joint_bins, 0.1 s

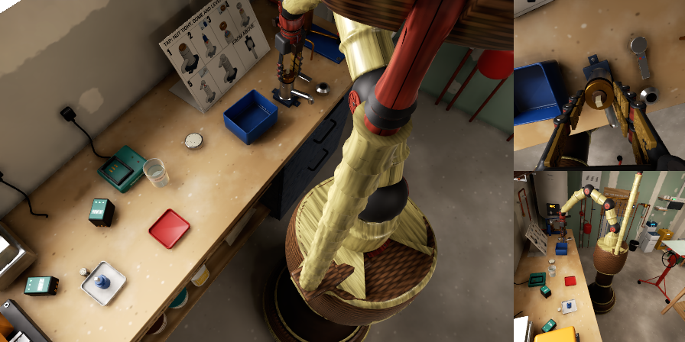R joints 16 27 32 79 1 43 159, 635 -167 1040, -1 1 -100, 9 -100 -1, 48. Torso joints 383. Base. Camera -136 375 2048, 42 -22 -88, -50 -87 -2

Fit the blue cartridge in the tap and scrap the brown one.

128 127 128 128 128 128 90 74 128 128 128 128
